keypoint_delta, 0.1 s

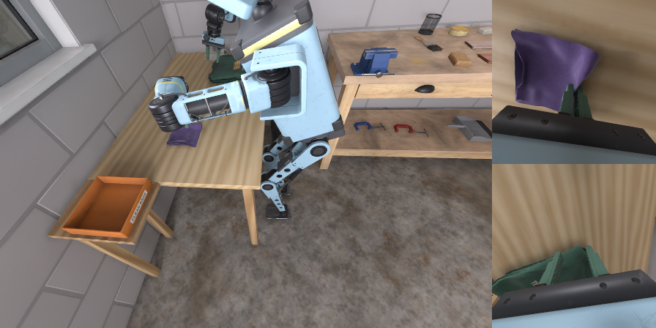R -222 491 1161, -26 97 3, -96 -26 11, 44. L -349 653 810, -5 99 -10, 12 10 99, 5. Base. Camera 1481, -6 77 63, 100 8 0

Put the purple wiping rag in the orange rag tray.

R500500500 L498465486502499503503501513 B500500500
